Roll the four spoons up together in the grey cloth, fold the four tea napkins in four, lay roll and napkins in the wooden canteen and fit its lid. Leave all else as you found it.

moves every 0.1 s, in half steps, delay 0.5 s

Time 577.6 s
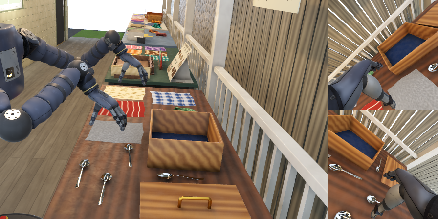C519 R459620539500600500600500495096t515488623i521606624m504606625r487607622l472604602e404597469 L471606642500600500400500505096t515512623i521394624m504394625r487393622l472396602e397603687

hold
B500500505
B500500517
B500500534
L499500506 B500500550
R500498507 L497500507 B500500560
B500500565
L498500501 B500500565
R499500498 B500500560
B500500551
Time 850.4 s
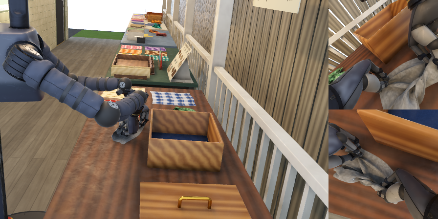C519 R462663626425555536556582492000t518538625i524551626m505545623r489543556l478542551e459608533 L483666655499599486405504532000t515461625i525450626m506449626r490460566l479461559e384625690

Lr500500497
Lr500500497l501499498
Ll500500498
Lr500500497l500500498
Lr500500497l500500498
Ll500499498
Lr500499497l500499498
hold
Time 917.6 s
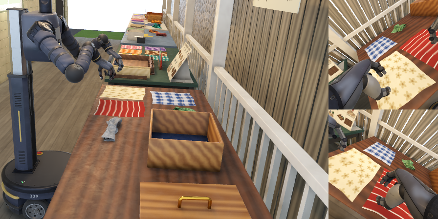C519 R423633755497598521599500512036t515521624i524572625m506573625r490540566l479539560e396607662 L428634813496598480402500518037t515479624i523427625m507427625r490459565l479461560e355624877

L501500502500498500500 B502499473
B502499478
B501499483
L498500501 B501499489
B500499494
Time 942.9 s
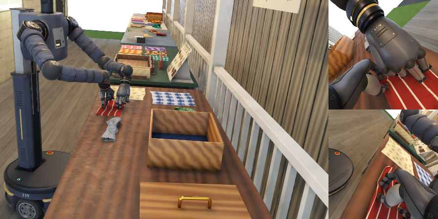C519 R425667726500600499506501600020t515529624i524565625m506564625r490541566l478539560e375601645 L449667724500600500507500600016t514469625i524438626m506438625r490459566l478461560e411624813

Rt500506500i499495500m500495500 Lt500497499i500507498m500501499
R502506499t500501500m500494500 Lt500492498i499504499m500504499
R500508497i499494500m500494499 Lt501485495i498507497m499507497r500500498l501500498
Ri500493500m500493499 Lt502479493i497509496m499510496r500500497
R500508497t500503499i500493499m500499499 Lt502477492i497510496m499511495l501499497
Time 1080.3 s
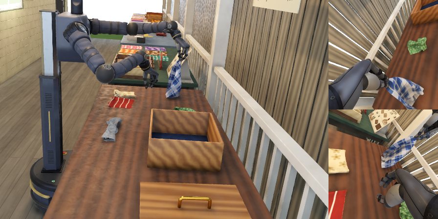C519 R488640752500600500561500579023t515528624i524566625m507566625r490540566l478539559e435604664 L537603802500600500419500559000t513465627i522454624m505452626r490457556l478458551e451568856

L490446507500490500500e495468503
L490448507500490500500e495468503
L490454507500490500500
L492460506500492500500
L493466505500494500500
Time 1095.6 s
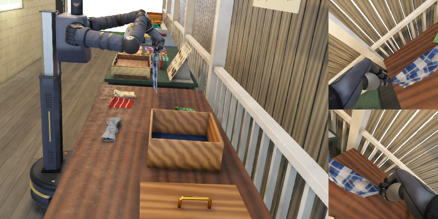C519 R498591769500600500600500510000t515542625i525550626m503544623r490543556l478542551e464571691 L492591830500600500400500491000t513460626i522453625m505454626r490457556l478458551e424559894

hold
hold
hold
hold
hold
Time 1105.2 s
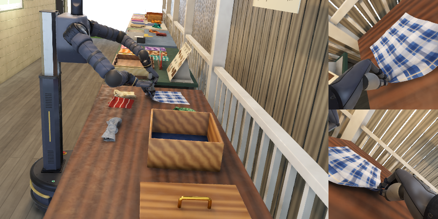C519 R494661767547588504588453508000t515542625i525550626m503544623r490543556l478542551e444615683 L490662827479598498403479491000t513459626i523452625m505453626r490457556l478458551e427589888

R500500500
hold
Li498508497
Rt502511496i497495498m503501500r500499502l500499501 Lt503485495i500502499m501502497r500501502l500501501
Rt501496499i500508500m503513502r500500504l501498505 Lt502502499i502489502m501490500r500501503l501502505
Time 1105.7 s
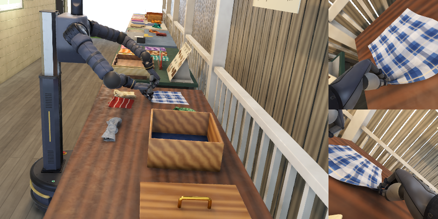C519 R492664767549587504587451508000t515542625i525550626m503544623r490543556l478542551e442617683 L491664827476597498403476491000t513459626i523452625m505453626r490457556l478458551e429590886

Rt500485500i500515501m502519501r500498507 Lt502513499i501482502m501482500r500502508l500501506
Rt500483500i499512499m501522501l501498507 Lt502516498i501481501r500501505l501502507
Ri499514499m500516500 Lt501515499i500484499m501488500
Rt500494500i499506499m500507501r500500502l500500503 L500500500t500507499i500494498r500500502
Rt500499500r500500502 Lt500502500l500500501
Rm500499500 Lm500499500r500500502
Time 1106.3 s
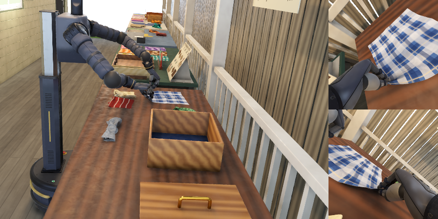C519 R492664767549587504587451508000t516541624i525553626m506550624r490542559l479540554e442616683 L491664827476597498403476491000t513459625i524449626m506448625r490458558l478460553e429590886

Lr500500502
Rr500499501 L500500500t500499500
hold
hold
hold
R497492500500500503500 L500492500500502497500
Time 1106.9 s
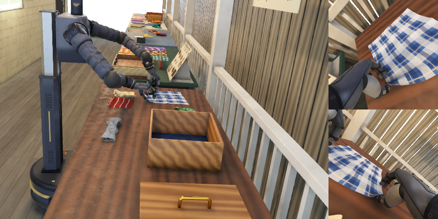C519 R492664767549587504587451508027t515526624i524567625m506568625r490541565l479539559e442616683 L492664827476597498403476491027t515474624i524432625m506433625r490459565l478461559e429590886

R493482500499500506500 L500484500
R492470499500500510500 L498476501499500496500
R494464499499500513500 L498470501500500493500
R506458501498502518500 L507462500500500490500
R518458502497500524500e527464503 L517458500502500489500
R537464503497500524500 L527464503502500489500
R551474506497500524500 L532474504502500489500
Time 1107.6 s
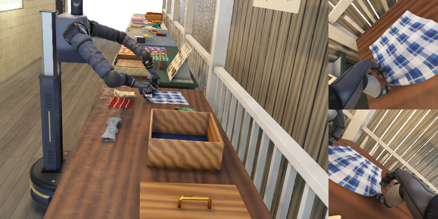C519 R491662767546589504588454508026t515526624i524567625m506568625r490540566l479539559e443616683 L492662827477597498403477492026t515474624i524432625m506433625r490460566l479461559e428589887

R555478508497500524500 L534478503500500490500
R555478505498500521500 L534478503500500490500
R554478503498500521500e524468517 L534478503500500490500e511488495
R550480504500500520500e526466519 L531478502501500492500
R542482504500500517500 L528482502501500492500
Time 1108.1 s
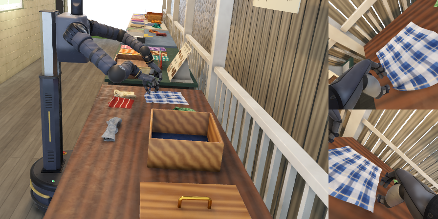C519 R494652767531595503595469508026t515526624i524567625m506568625r490540566l479539559e448608682 L495653828486599499401486492026t515474624i524432625m506433625r490460566l479461559e428586889

R537484503498500514500 L524484503501500492500
R528488505500500510500 L516488501
R518492502500500507500 L510492500499500496500
R510496500 L506496501
hold
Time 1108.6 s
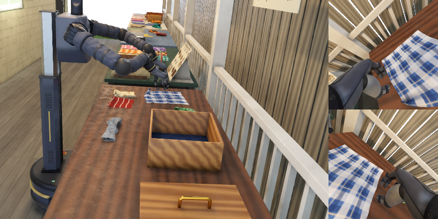C519 R509646768508600501599492509026t515526624i524567625m506568625r490540566l479539559e455600688 L506647828496600500400496492026t515474624i524432625m506433625r490460566l479461559e430584887

hold
hold
hold
L492504496500498500500t500505500i500495500m500495500
L483508493
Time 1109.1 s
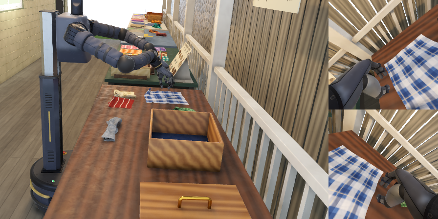C519 R515644769500600500600500509026t515526624i524567625m506568625r490540566l479539559e458596691 L510644829500600500400500492026t515474624i524432625m506433625r490460566l479461559e431583887

L475512489500498500500
L468516486501496502500
L461520484501496502500
L456522480500496500500
L454522481500494500500
L454524481500494500500e496512501
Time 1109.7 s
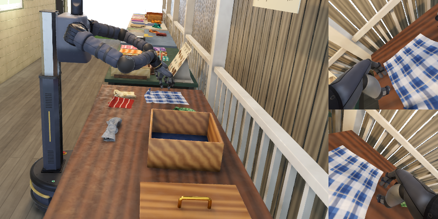C519 R515644769500600500600500509026t515526624i524567625m506568625r490540566l479539559e458597691 L507646828500600500400500491034t515478624i524428625m506429625r490460566l479461559e430584887

L458526483500496500500
L466528483
L473530487501498502500
L481530491
L488530494
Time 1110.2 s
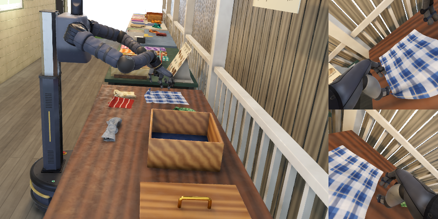C519 R515644769500600500600500509026t515526624i524567625m506568625r490540566l479539559e458597691 L497651824500600500401500486036t515478624i524428625m506428625r490460566l479461559e428588887

L494526495
L500520497498500501500
L508514501
L511510502
L511508502
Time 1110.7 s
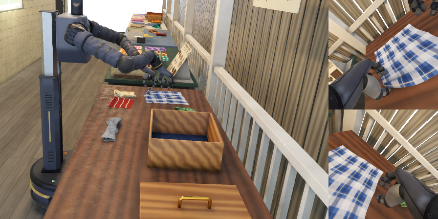C519 R515644769500600500600500509026t515526624i524567625m506568625r490540566l479539559e458597691 L488659819500600501401500484036t515478624i524428625m506428625r490460566l479461559e427593886

L511506502
L511506502
L511506502
L511506502e507494495
L511506502
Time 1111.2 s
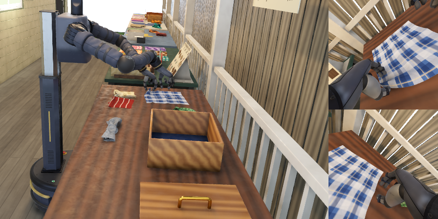C519 R515644769500600500600500509026t515526624i524567625m506568625r490540566l479539559e458597691 L489664819499600500401499484036t515478624i524428625m506428625r490460566l479461559e427596885

L511504502
hold
hold
hold
hold
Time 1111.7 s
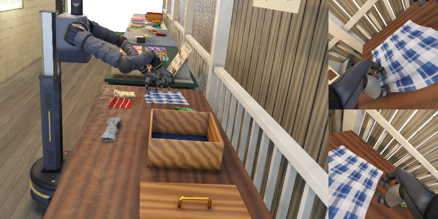C519 R515644769500600500600500509026t515526624i524567625m506568625r490540566l479539559e458597691 L492666820499600500401499484036t515478624i524428625m506428625r490460566l479461559e429596884

L500502500
L500504500
L500504500
L500504500
L499506498
L499506498
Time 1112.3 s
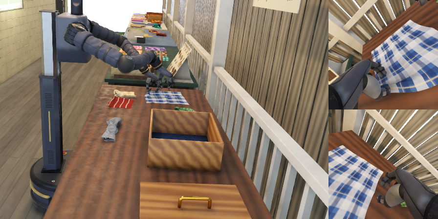C519 R515644769500600500600500509026t515526624i524567625m506568625r490540566l479539559e458596691 L493666820499600500401499484036t515478624i524428625m506428625r490460566l479461559e429595883

L498506501
L498508501500500503500
hold
hold
Lm500499500
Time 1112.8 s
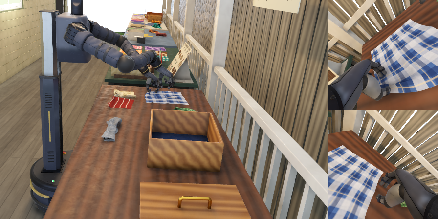C519 R515644769500600500600500509026t515526624i524567625m506568625r490540566l479539559e458596691 L494667820499600500401499484035t515478624i524428625m506428625r490460566l479461559e429596883

hold
Li500500501m500498501
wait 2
L496506501t500509500i499489500m500489500
L493508500t500517500i499478499m500478499
L493508500t500517501i499475499m500475499
L493506500t500512500i500478498m499479498
L493506500t500505500i500487498m499487499
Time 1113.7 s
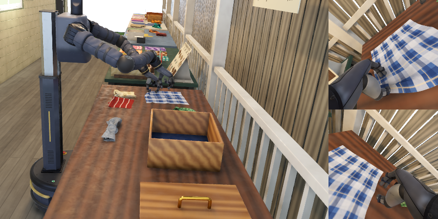C519 R515644769500600500600500509026t515526624i524567625m506568625r490540566l479539559e458596691 L494667820499600500401499484036t515479624i524428626m506428625r490460566l479461559e429596883

L490506500i501501500
L490506500t500495500i501507501m500503501
L490506500t501488500i500512502m501511502r500500498l500499498
L490506500t501481500i500512502m501516502r500500497l501500497
L491508501t501483499i499510501m500514501l501499497
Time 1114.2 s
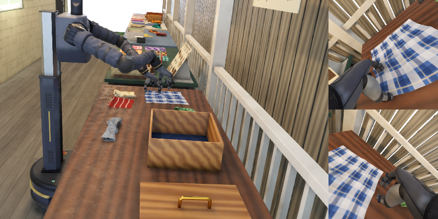C519 R515644769500600500600500509026t515526624i524567625m506568625r490540566l479539559e458596691 L492668820499600500401499484079t515496625i523402624m506402624r490460566l479461559e429596883

L490510500t500491499i500507500m500510500r500500497l501499498
L488510501i500507499m500507500r499500497l501500498
L490508500t500501500i500507500m500505500l500500498
Lt500502500i500506500r500500497l500500498
L496508501m500503500r500499498
